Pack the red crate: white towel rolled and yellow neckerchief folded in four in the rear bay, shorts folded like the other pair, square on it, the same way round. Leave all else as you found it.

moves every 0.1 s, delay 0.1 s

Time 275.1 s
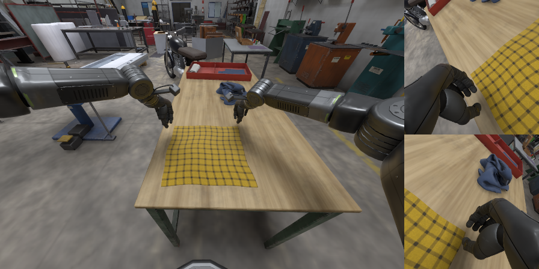C542 R545599389498600504495496600020t515530623i521565625m504566625r488567622l472569609e591540297 L464587365504599490487491401021t515470623i521434625m504434625r488433622l472431609e407523288

R500505501t499492502i500504501m500502501 L502516537507497501500t499508503i500496502m500497501
R500505501 L503516537507496501500i500497501
R500506500 L503516535507496501500
R500508500 L502518524505498501500t500503500
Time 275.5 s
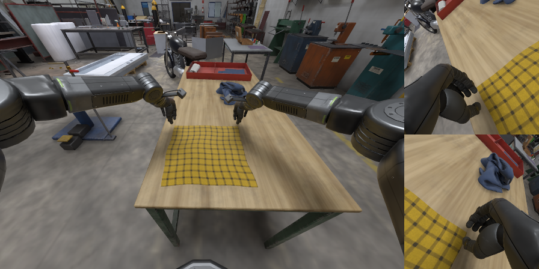C542 R545601390498600504495496600018t515532623i521564625m504565625r488567622l472569609e590541298 L465594381503600499491499400019t515468624i521435625m504435625r488433622l472431609e416530295

R500511501 L500520513
R500514501 L499522506e509515507
R500515501 L499523505e510513506
R500515501 L500523505
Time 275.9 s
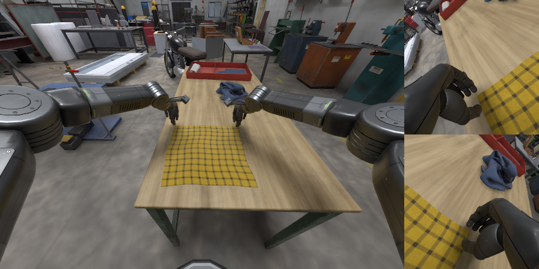C542 R545606391498600504495496600023t515528624i521566625m504566625r488567622l472569609e589544298 L466603390502600504494504400025t515473624i521434626m504433625r488433622l472431609e421537299

R500513501 L500522505
R499508500 L500513503
L500504500
hold
